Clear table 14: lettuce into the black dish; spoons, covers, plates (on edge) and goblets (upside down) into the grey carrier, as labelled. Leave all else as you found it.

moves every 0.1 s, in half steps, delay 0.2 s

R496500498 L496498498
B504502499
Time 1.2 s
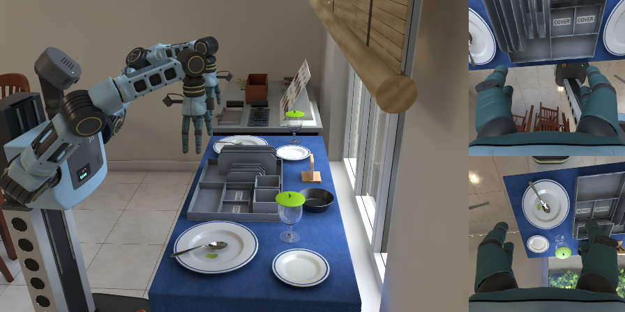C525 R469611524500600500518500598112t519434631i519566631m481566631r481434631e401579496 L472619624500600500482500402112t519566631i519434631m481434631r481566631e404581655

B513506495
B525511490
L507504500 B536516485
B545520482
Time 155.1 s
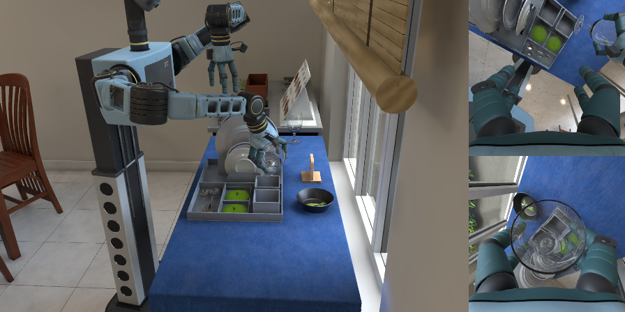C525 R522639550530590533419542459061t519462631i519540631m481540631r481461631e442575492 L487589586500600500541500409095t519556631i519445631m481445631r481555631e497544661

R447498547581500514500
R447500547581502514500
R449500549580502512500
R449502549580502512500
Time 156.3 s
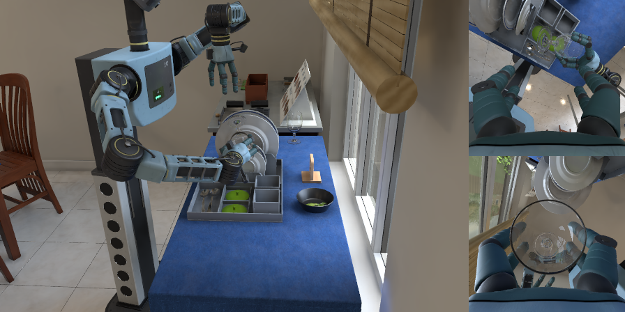C525 R498637574519498598409537518061t519463631i519540631m481540631r481461631e422610491 L487589586500600500541500409095t519556631i519445631m481445631r481555631e497544661

R460462543578500513500i501469493m501464491r501531493e486570546
R461456542578500513500i502469494m501464491r501531493e487566551
R463454541575500513500t499521496i502469494m501464491r502531493
R464456540572502512500i502469494m502464491r502531493
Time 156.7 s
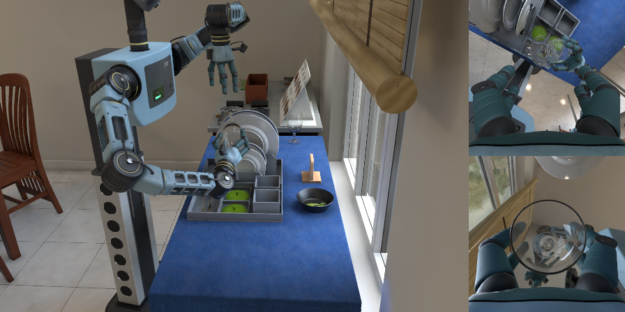C525 R492631580520459589407520530061t519463631i519540631m481540631r481461631e420622498 L487589586500600500541500409095t519556631i519445631m481445631r481555631e497544661

R472464532559502510500i502469494m502464491r502531493
R479474525543500506500i502469494m502464491r502531493
R486484515525500504500i502469494m502464491r502531493
Ri502469494m502464491r502531493
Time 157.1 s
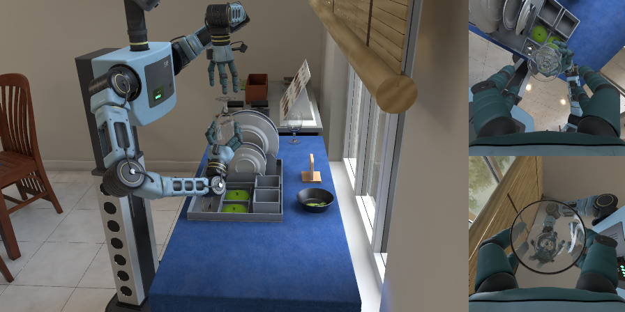C525 R487625585524433571406503535061t519463631i519540631m481540631r481461631e417630506 L487589586500600500541500409095t519556631i519445631m481445631r481555631e497544661

Ri502469494m502464491r502531493
Ri502469494m502464491r502531493
Ri502469494m502464491r502531493
Ri502469494m502464491r502531493
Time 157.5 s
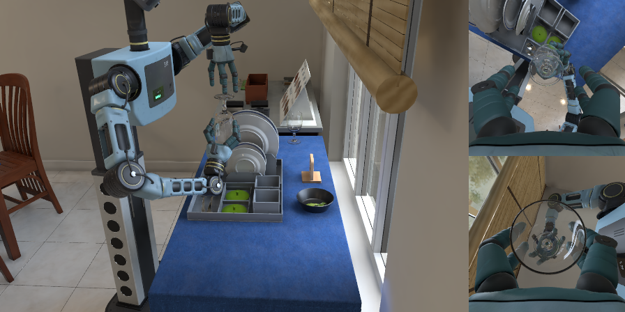C525 R486624586525430567406500535061t519463631i519540631m481540631r481461631e417632507 L487589586500600500541500409095t519556631i519445631m481445631r481555631e497544661

Ri502469494m502464491r502531493
Ri502469494m502464491r502531493
Ri502469494m502464491r502531493 L497502502
Ri502469494m502464491r502531493 L497510502
Ri502469494m502464491r502531493 L497522502498498501500
Ri502469494m502464491r502531493 L497536502
Ri502469494m502464491r502531493 L497550502
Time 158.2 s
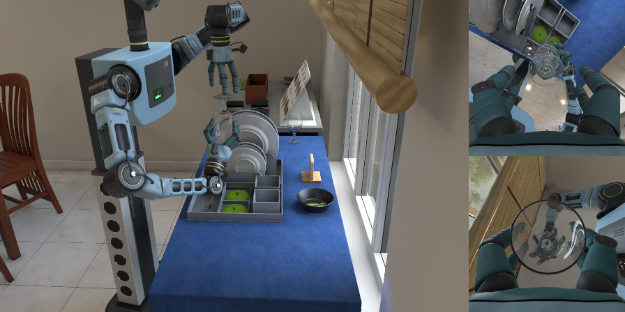C525 R486624586525430567406500535061t519463631i519540631m481540631r481461631e417632507 L487590586500600500542500409095t519556631i519445631m481445631r481555631e497544661

Ri502469494m502464491r502531493 L497558502
Ri502469494m502464491r502531493 L497562502
Ri502469494m502464491r502531493 L497560502
Ri502469494m502464491r502531493 L497552502
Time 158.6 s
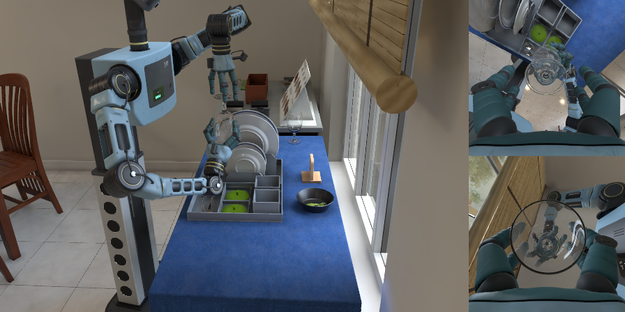C525 R487624586525430567406500535061t519463631i519540631m481540631r481461631e417632507 L486598586500600500542500409095t519556631i519445631m481445631r481555631e499547661

Ri502469494m502464491r502531493 L497538502
Ri502469493m502464490r502531492 L497524502
Ri502469493m502464490r502531492
Ri502469494m502464491r502531493
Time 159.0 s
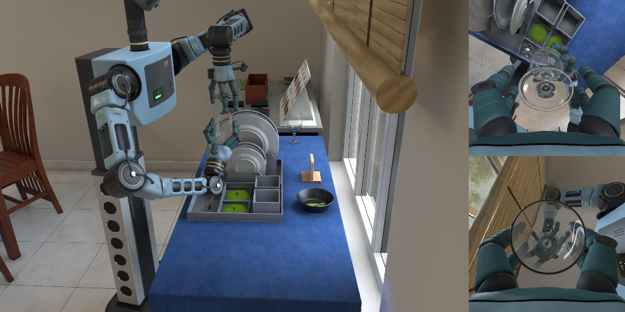C525 R487624586525430567406500535061t519463631i519540631m481540631r481461631e417632507 L486605586500600500542500409095t519556631i519445631m481445631r481555631e500550661

Ri503469494m502465491r503531493
Ri503469494m502465491r503531493
Ri503469494m503464491r503531493
Ri503469494m503464491r503531493
Ri503469494m503464491r503531493 Lt500488500i500512500m500512500r500488500
Ri503469494m503464491r503531493
Ri503469494m503464491r503531493 Lt500488500i500512500m500512500r500488500
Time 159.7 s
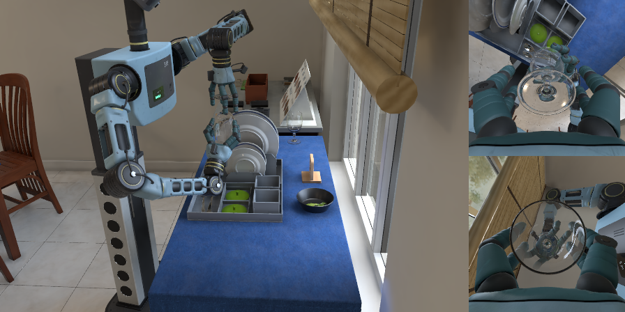C525 R487624586525430567406500535061t519462631i519540631m481540631r481461631e417632507 L486606586500600500542500409094t519555631i519445631m481445631r481555631e501550661

Ri503469494m503464491r503531493 Lt500488500i500512500m500512500r500488500
Ri503469494m503465491r503531493 Lt500488500i500512500m500512500r500488500
Ri503469494m503465491r503531493 Lt500488500i500512500m500512500r500488500
Ri503469493m503464490r503531493 Lt500488500i500512500m500512500r500488500
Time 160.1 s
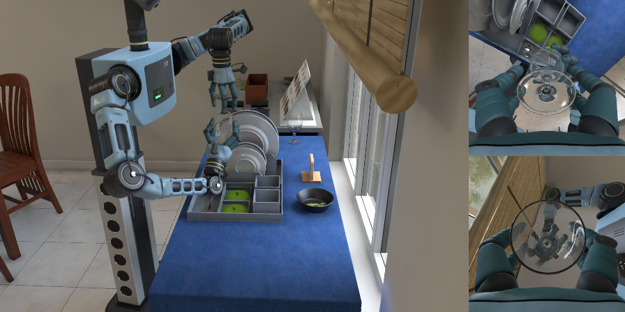C525 R487624586525430567406500535061t519462631i519540631m481540631r481461631e417632507 L486606586500600500542500409058t519536631i519462631m481462631r481538631e501550661

Ri503469493m503464490r503531493 Lt500488500i500512500m500512500r500488500
Ri503469494m503464491r503531493 Lt500488500i500512500m500512500r500488500
Ri503469494m503465491r503531493 Lt500494500i500511500m500511500r500489500
Ri503469494m503465491r503531493 Lt500495500i500505500m500505500r500495500
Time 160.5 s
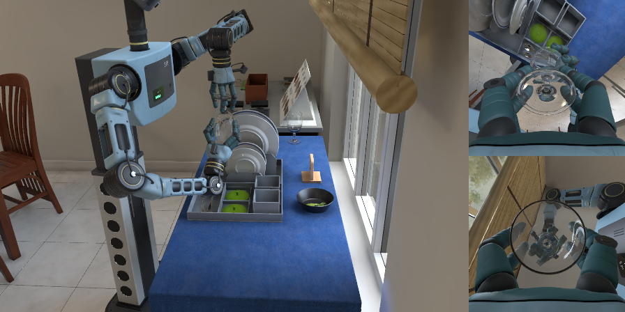C525 R487624586525430567406500535061t519462631i519540631m481540631r481461631e417632507 L486606586500600500542500409030t519522631i519475631m481476631r481524631e501550661

Ri503469494m503464491r503531493 Lt500496499i500504499m500504499r500496499
Ri503469493m503464490r503531493 Lt500490496i500513495m500512495r500488495
Ri503469494m503465491r503531493 Lt500485494i500522491m500520491r500480491
Ri503469493m503465491r503531493 Lt500488495i500518492m500516493r500484493
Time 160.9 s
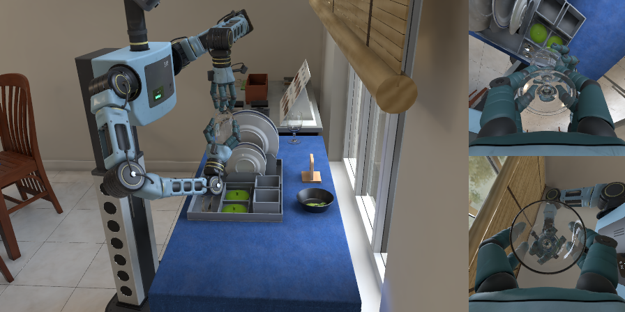C525 R486624586525430567406500535061t519462631i519540631m481540631r481461631e417632507 L486606586500600500542500409019t519516630i519481631m481484630r481516630e501550661

R498500501500500500500i503469493m503465491r503531493 Lt500496499i500507498m500504499r500496499
Ri503469493m503465491r503531493 Lt500503502i500497502m500495503r500505503
Ri503469494m503465491r503531493 Lt500505502i500493503m500493503r500507503
Ri503469494m503465491r503531493 Lt500505502i500493503m500492503r500508503
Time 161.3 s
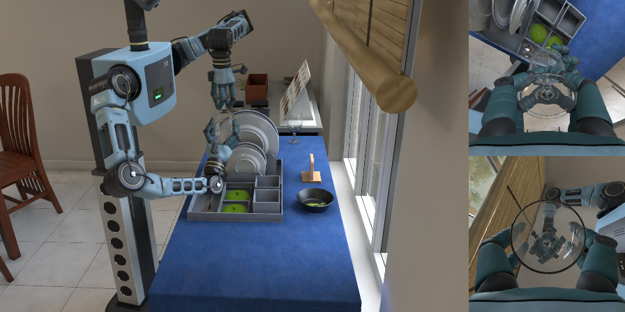C525 R487623586524429566406500535061t519462631i519540631m481540631r481461631e417632508 L486606586500600499542500409004t519510628i519490627m481492627r481508627e501551661

Ri503469494m503465491r503531493 Li500495502m500494502r500506502
Ri503469494m503465491r503531493
Ri503469494m503465491r503531493 Lt500499500i500501500m500501500r500500499
Ri503469494m503465491r503531493 Lt500498499i500503499m500503499r500498499
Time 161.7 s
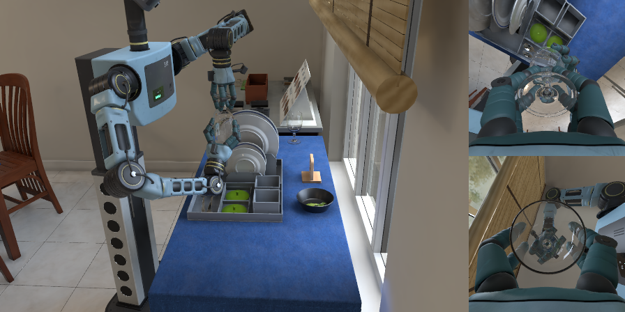C525 R487624586524429567406500535061t519462631i519540631m481540631r481461631e417632508 L486606586500600500542500409016t519515630i519483630m481485630r481515629e501550661

Rt499511499i502484498m502482497r502516498 Lt500496499i500506498m500506498r500495499
Rt500501500i500500499m500501500r500501500
Rt500498500i500502500m500502500r500498500 Li500504499m500503499
Rt500496500i500503500m500503500r500496500 Lt500499500i500502500m500501500r500499500
Rt500489500i500509500m500509500r500490500 Lt500500501i500500501m500498501r500501501
Rt500475499i500522500m500523499r500476499 Li500499501
Rt500479500i500519500m500519500r500479500 L500498503r500502500
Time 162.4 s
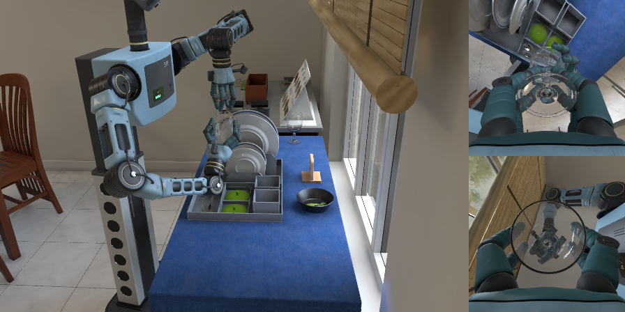C525 R487624586524430567406500535068t519459631i519543631m481544631r481458631e417632508 L486606586500600500542500409012t519513630i519485630m481487629r481512629e501550661

Rt500488500m500512500r500486500 Lt500501500i500499500m500499500r500502500
Li500499500m500499500r500502500
Ri500501500r500499500 Lm500498500
R496502498 Li500499500r500502501
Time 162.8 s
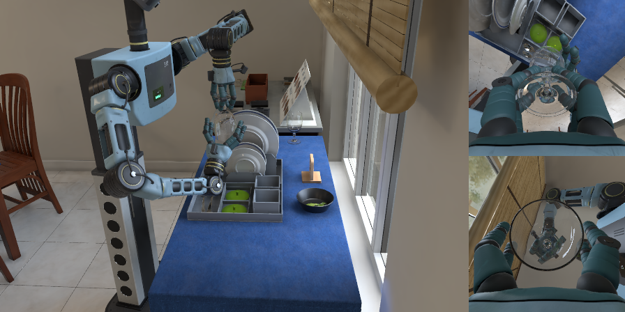C525 R487624586525430567406500535110t519437631i519563631m481563631r481437631e417632507 L486606586500600500542500409016t519515631i519483631m481485630r481515630e501550661

R494510492 Lr500501500
R489524478 Lt500498500i500502500m500503500r500498500
R483540463 Li500504499m500504499
R478554452 Lr500497499
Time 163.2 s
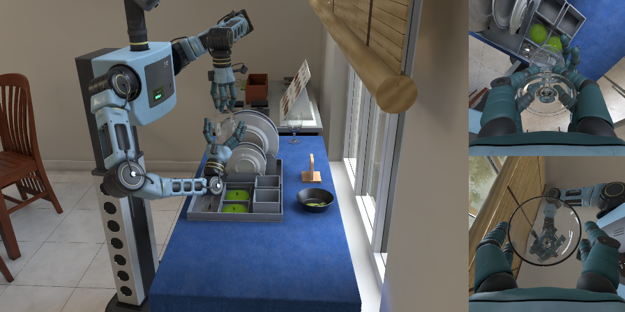C525 R486624585525430567406500535110t519437631i519563631m481563631r481437632e416632507 L486606586500600500542500409018t519515631i519481631m481483630r481516630e501550661

R475562444 Lt500498499
R477556447 Lt500499500i500501500m500501500r500499500
R482544457 Li500499500r500501500
R488530472 Lt500501500m500499500
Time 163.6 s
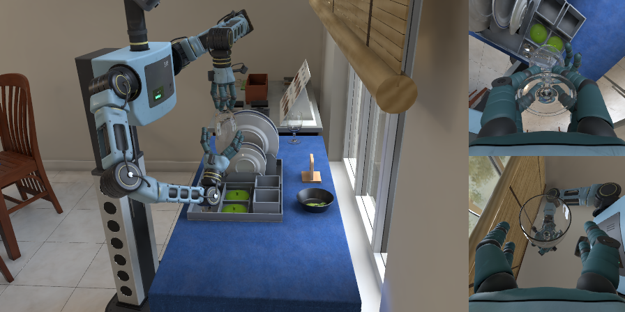C525 R483633577525430567406500535110t519437631i519563631m481563631r481437632e414632506 L486606586500600500542500409014t519514631i519484630m481485630r481514630e501550661

R492516486 Lr500502501
Lm500499501
hold
Lt500498500i500502500m500502500r500498499
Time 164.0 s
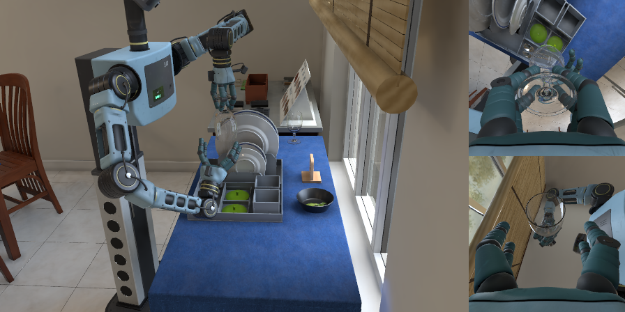C525 R482637573525430567406500535110t519437631i519563631m481563631r481437631e413632507 L486606586500600500542500409017t519515631i519482630m481484630r481516630e501550661

Lm500503499r500497499
Lt500499500i500501500
L515498507m500501500r500499500
L547498518i500499500r500501500
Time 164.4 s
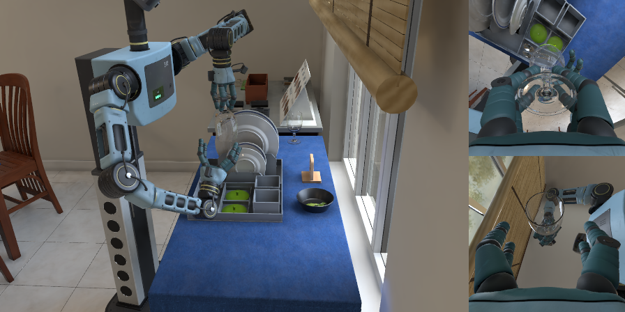C525 R482638573525430567406500535110t519437631i519563631m481563631r481437631e413632507 L486606586500600500542500409015t519515631i519483630m481484630r481515630e501550661

L588498534m500499500
L624498547t500501500
L637514552e506524550
L628542549r500501500
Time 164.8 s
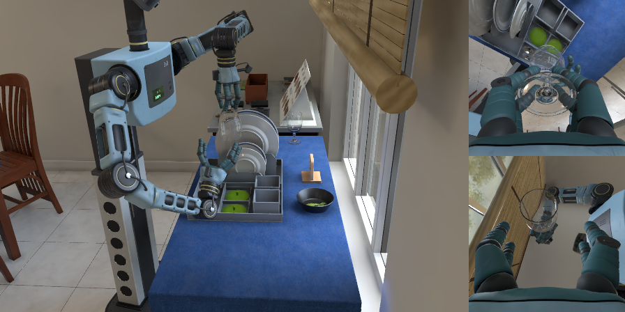C525 R481638572524430567406500535110t519437631i519563631m481563631r481437631e413632507 L494606588499600499542500409017t519515631i519482631m481483631r481516630e501553666

L604580539t500499500m500501500
L574618528t500498500i500502500m500503500r500498500
L552648522t500497499i500504499m500504499r500496499
L540666518i500503499m500503499r500497499
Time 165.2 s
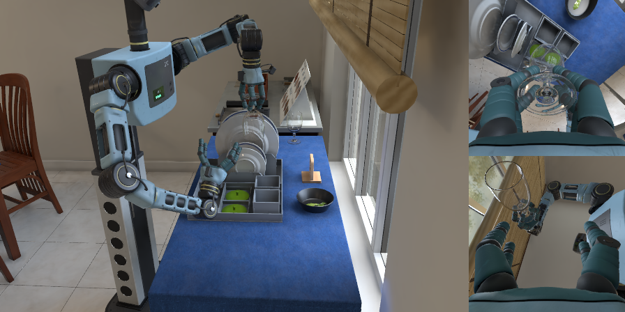C525 R482638573525430567406500535110t519437631i519563631m481563631r481437631e413632507 L514613595499600499542500409018t519516631i519482631m481483630r481517630e503559672

L533668516t500499500i500501500r500499500
L529662514i500499500m500501500r500501500
L520638511t500501500m500499500
L510604507e505542487
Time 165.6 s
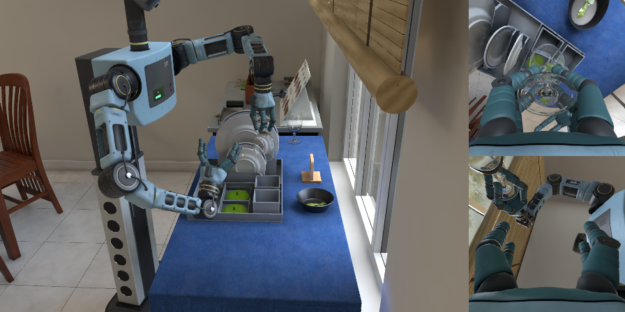C525 R482638573525430567406500535110t519437631i519563631m481563631r481437632e413632507 L521638598499600500542500409015t519514631i519483630m481485630r481515630e506570672

L502566503r500501501
L498534501
Lt500498499i500503499m500503499r500497499
Li500503500m500504499r500496499
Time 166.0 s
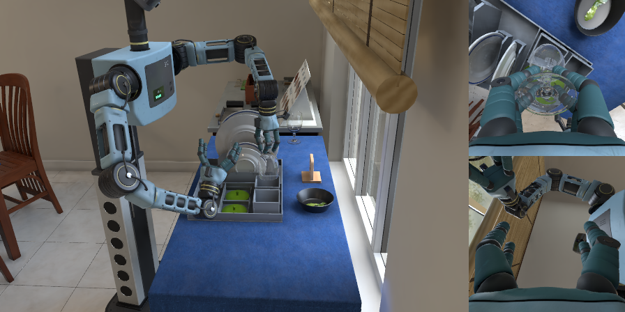C525 R482638573525430567406500535110t519437631i519563631m481563631r481437631e413632507 L523654599499600500542500409017t519516631i519482630m481484630r481517630e506576670

Lt500498500
hold
hold
Li500501500m500501500r500499500
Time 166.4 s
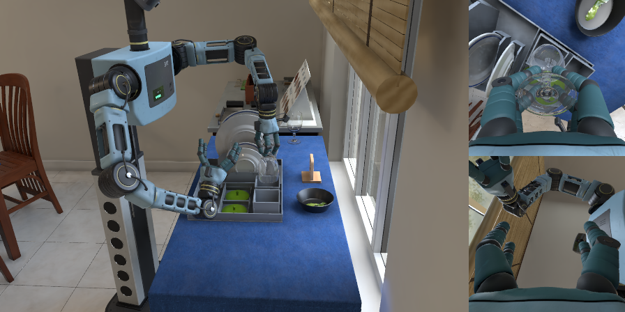C525 R482638573525430567406500535110t519437631i519563631m481563631r481437631e413632507 L523656599500600500542500409014t519514630i519484630m481486630r481515630e506576670

Lt499500500i500499500m500499500r500501500
hold
Lr500501500
Lr500501500
Lt501500500m500499500
hold
Li500499500
hold
L497498500i500501500m500501500
L498506501m500502500r500499500
L498516501t500499500i500503500m500503500
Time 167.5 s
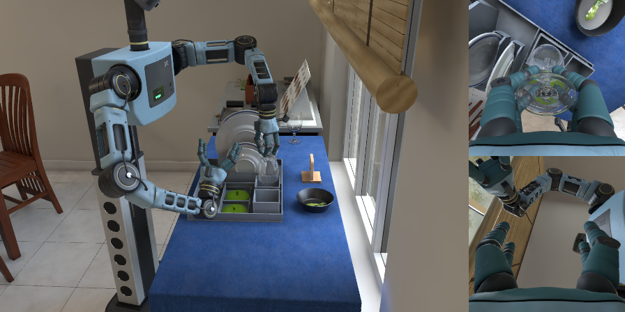C525 R482638573524430567406500535110t519437631i519563631m481563631r481437631e413632507 L523656599500600500542500409017t519515631i519481631m481483630r481516630e506576670

L500538503
L498558501i500501500m500501500
L498572501t499500500i500499500
L498576501m500499500r500501500
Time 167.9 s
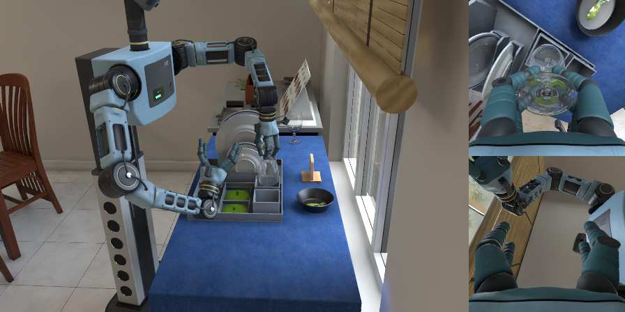C525 R482638573525430567406500535110t519437631i519563631m481563631r481437631e413632507 L523660599500600500542500409016t519515631i519483631m481484630r481516630e506579669

L498568501
L498558501
L497542502t501500500
L498526501
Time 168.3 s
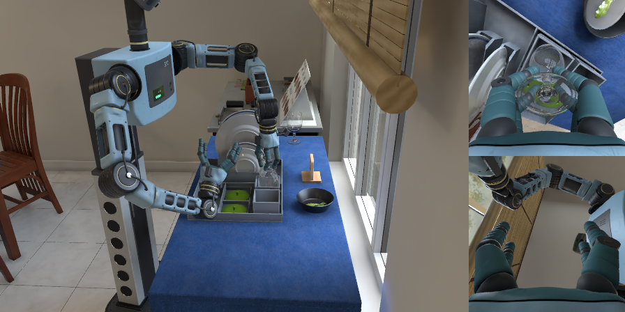C525 R482638573525430567406500535110t519437631i519563631m481563631r481437631e413632507 L524672599499600500542500409017t518515631i519482631m481483631r481517630e506584666

hold
L498504501
hold
hold
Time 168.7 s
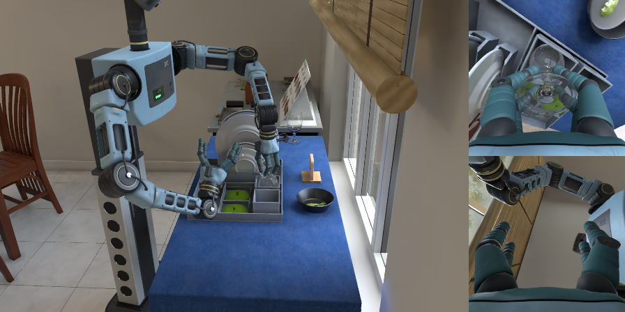C525 R482638573525430567406500535110t519437631i519563631m481563631r481437631e413632507 L524675599500600500542500409018t519516631i519482631m481483631r481517630e506586666

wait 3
Lt500501500i500499500m500499500r500501500
Lt500504500i500496500m500496500r500504500
Lt500506500i500494500m500494500r500506500
Lt500519500i500484500m500482500r500517501
Lt500533498i500474500m500473500r500527501
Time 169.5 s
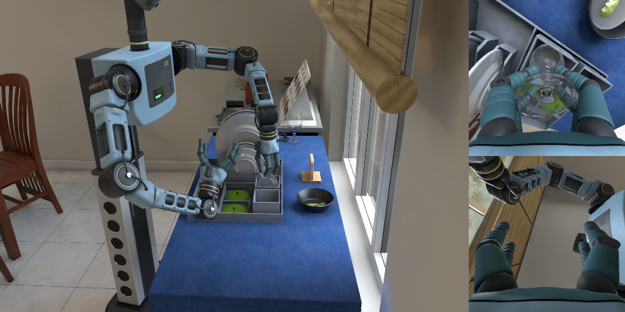C525 R482638573524430567406500535110t519437631i519563631m481563631r481437631e413632507 L524676599500600500542500409022t519518631i519480631m481481631r481519630e506586666

Lt499536496i500475499m500474500r500526500
L498498501t500518499i500483500
Lt500503501
Lt500496502
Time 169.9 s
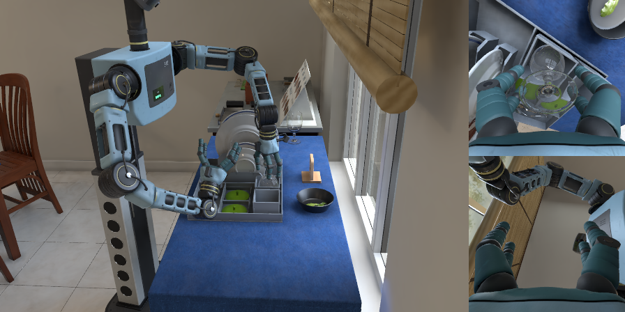C525 R482638573524430567406500535110t519437631i519563631m481563631r481437631e413632507 L524675599500600500542500409085t519555629i519453631m481453631r481546631e506586666

Lt500496501
hold
Lt500499500
L498498501
L498488501
L498474501
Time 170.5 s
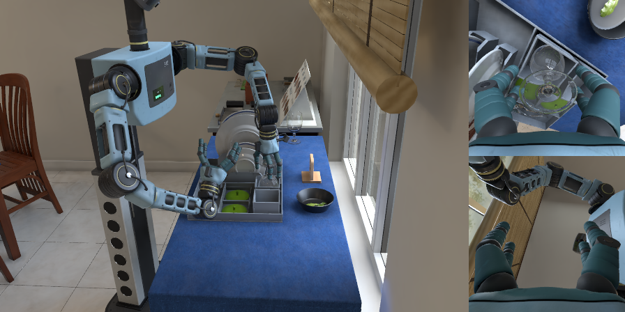C525 R482638573524430567406500535110t519437631i519563631m481563631r481437631e413632507 L524675599500600500542500409084t519550631i519450632m481450631r481549631e506586666

L498450501
L497426502
L497404502
L498390501
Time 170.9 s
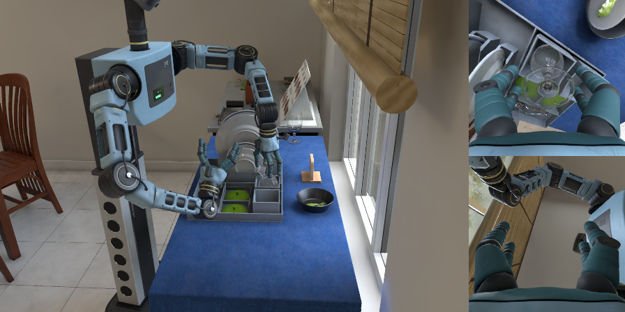C525 R482638573524430567406500535110t519437631i519563631m481563631r481437631e413632507 L524671599500600499542500409084t519550631i519450632m481450631r481549631e506583667

L497386500
L498384501e496442512
L498384501
L498382501
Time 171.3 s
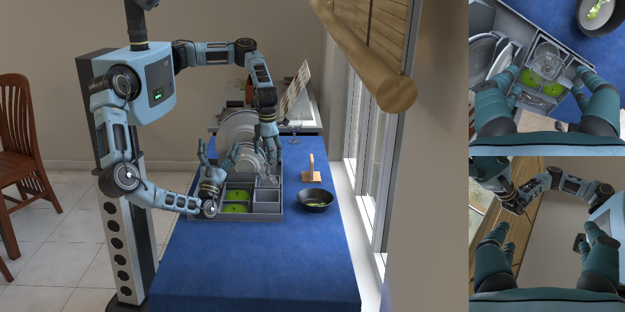C525 R482638573524430567406500535110t519437631i519563631m481563631r481437631e413632507 L524654599500600499542499409084t519550631i519450632m481450631r481549631e506575671

L498386501
L497394502
L497416502
L498438501
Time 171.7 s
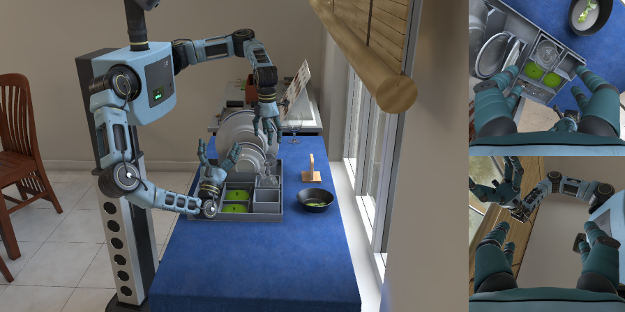C525 R482638573524430567406500535110t519437631i519563631m481563631r481437631e413632507 L524636599500600499542499409084t519550631i519450632m481450631r481549631e505567673

L498464501
hold
hold
hold
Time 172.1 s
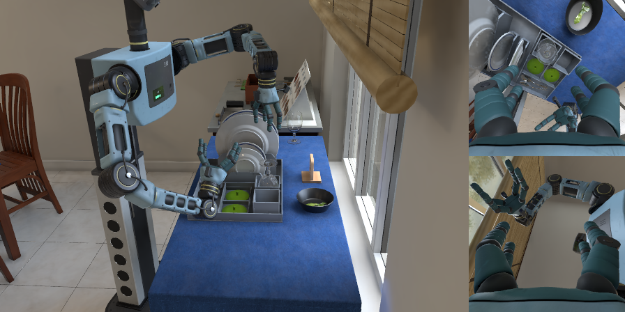C525 R482638573524430567406500535110t519437631i519563631m481563631r481437631e413632507 L524627599500600499542499409084t519550631i519450632m481450631r481549631e504564673

hold
hold
hold
L498500501
hold
L498502501
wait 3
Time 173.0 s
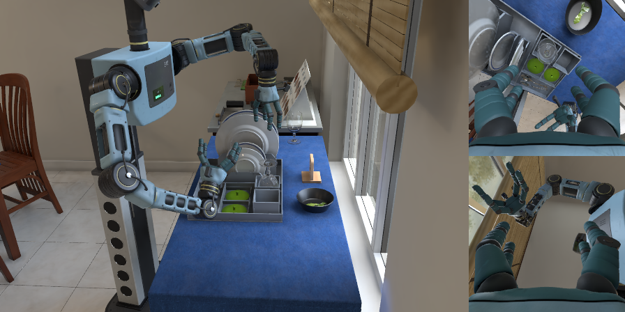C525 R482638573524430567406500535110t519437631i519563631m481563631r481437631e413632507 L524627599500600500542500409084t519550631i519450632m481450631r481549631e504564673

hold
R498482501
R498462501
R498424501e491470463
R498390501
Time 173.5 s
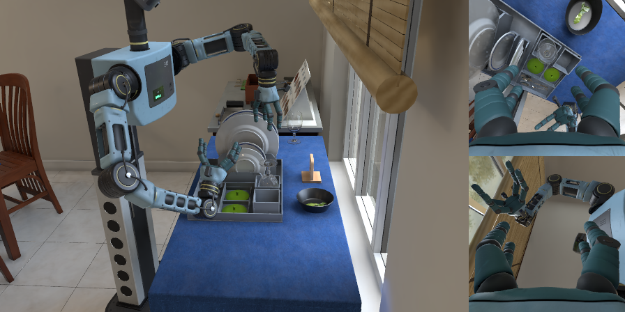C525 R482637573524430567406500535110t519437631i519563631m481563631r481437631e413632506 L524627599500600500542500409084t519550631i519450632m481450631r481549631e504564673

R497360500
R496344501
R496338501
R494346502
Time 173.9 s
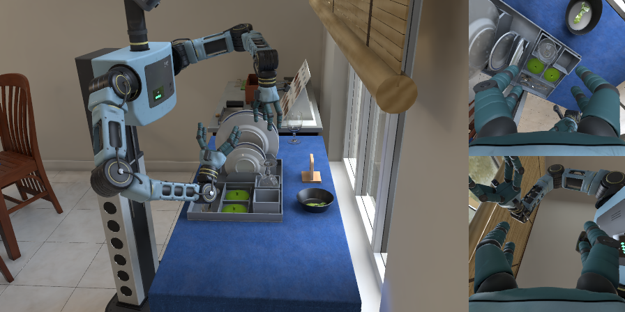C525 R482617573525430567406500535110t519437631i519563631m481563631r481437631e410624498 L524627599500600500542500409084t519550631i519450632m481450631r481549631e504564673

R496374501
R497408502e499468478
R497444502
hold
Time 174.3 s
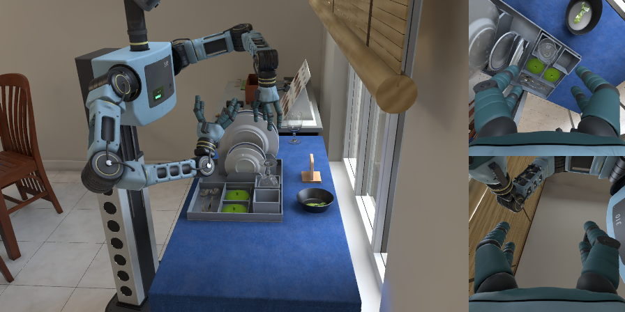C525 R482596573525430567406500535110t519437631i519563631m481563631r481437631e408617492 L524627599500600500542500409084t519550631i519450632m481450631r481549631e504564673

hold
hold
hold
R498498501
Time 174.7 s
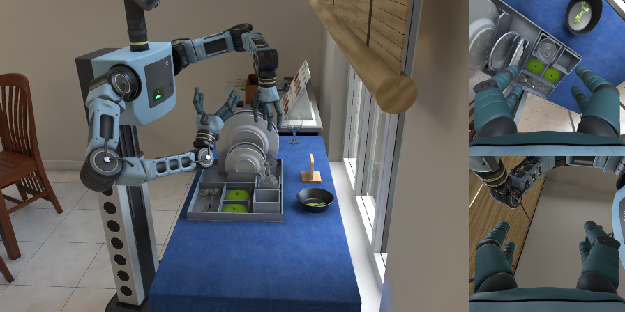C525 R482593573525430567406500535110t519437631i519563631m481563631r481437631e408615491 L524627599500600500542500409084t519550631i519450632m481450631r481549631e504564673

B500501501
B500507509
B500518523
L500498507500500500500 B499531540
B498543554
